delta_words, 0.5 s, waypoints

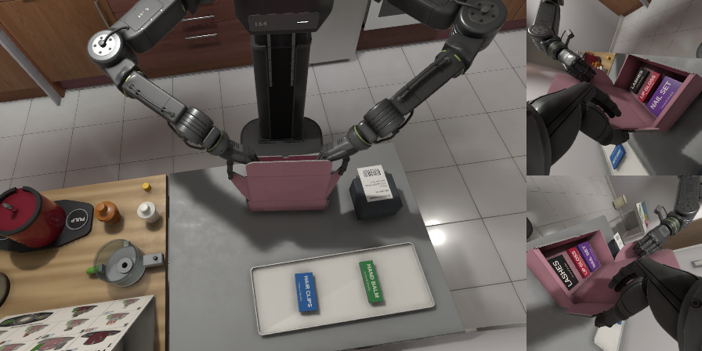R -86 788 423, 6 93 -37, 99 0 15, 46, tips 11 -2 105, 18 55 104, 3 59 105, -10 57 102, -22 76 91. L 142 789 426, -5 93 -37, 99 0 -13, 26, tips 12 -12 104, 17 -48 103, 4 -54 104, -10 -52 102, -22 -75 92. Base. Camera 982, -4 88 47, 100 5 0

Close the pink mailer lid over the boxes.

R right 8 away 8 cw 5 close 14t501512500i500497500m500496500r500495500l499497501 L left 10 up 2 away 8 ccw 6 close 26t504458486i499526490m500517496r500512500l499500500 B500500500
